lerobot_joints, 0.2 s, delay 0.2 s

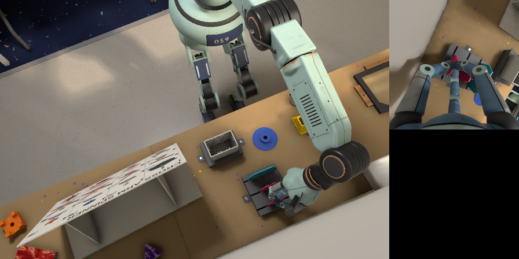R joints -2 62 32 152 -77 6, 683 -83 82, 2 -45 -89, -100 -6 0, 0, tips 0 -8 146, 6 4 145, -4 4 145. Torso joints 232. Base. Camera 763 -260 955, -37 3 -93, 31 95 -10
{"j1.pos": -2.5, "j2.pos": 62.2, "j3.pos": 32.5, "j4.pos": 152.0, "j5.pos": -77.0, "j6.pos": 5.6, "grip.pos": 0, "thumb_x.pos": 0.0, "thumb_y.pos": -8.4, "thumb_z.pos": 145.8, "index_x.pos": 5.6, "index_y.pos": 4.2, "index_z.pos": 145.2, "middle_x.pos": -4.5, "middle_y.pos": 4.0, "middle_z.pos": 145.2, "t1.pos": 232.1, "forward.pos": 0.0, "left.pos": 0.0, "turn_left.pos": 0.0}

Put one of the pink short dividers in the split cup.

{"j1.pos": -2.6, "j2.pos": 60.7, "j3.pos": 32.8, "j4.pos": 151.6, "j5.pos": -78.0, "j6.pos": 5.1, "grip.pos": 26, "thumb_x.pos": 0.0, "thumb_y.pos": 19.3, "thumb_z.pos": 125.9, "index_x.pos": -26.1, "index_y.pos": -15.0, "index_z.pos": 114.2, "middle_x.pos": 26.0, "middle_y.pos": -14.8, "middle_z.pos": 114.2, "t1.pos": 232.1, "forward.pos": -0.1, "left.pos": -0.1, "turn_left.pos": 0.0}
